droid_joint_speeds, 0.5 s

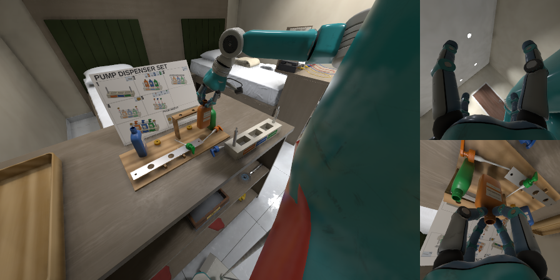R joints 10 60 -15 98 61 -65 -48, 457 -453 961, 39 13 -91, 36 89 28, 16, tips 0 -15 122, 15 0 122, 0 15 123, -15 0 122. L joints 43 -7 2 118 -39 73 -116, 229 105 1491, -71 -41 57, -59 79 -17, 126, tips 0 73 123, 73 0 123, 0 -73 123, -73 0 123. Torso joints 609. Base. Head -52 41. Camera 129 -66 1211, 46 -59 -66, -78 -62 0

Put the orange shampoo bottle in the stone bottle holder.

[-0.74, 0.32, 0.42, 0.48, 0.09, 0.00, 0.22, 0.99, 0.000, 0.004, -0.003, -0.003, -0.002, -0.001, 0.000, -0.003, -0.001, 0.004, -0.002, -0.002, 0.00, 0.00, 0.00, 0.00, 0.00, 0.00, 0.00, 0.00, 0.000, 0.000, 0.000, 0.000, 0.000, 0.000, 0.000, 0.000, 0.000, 0.000, 0.000, 0.000, 0.000, 0.000, 0.000, 0.000, 0.00, 0.00]
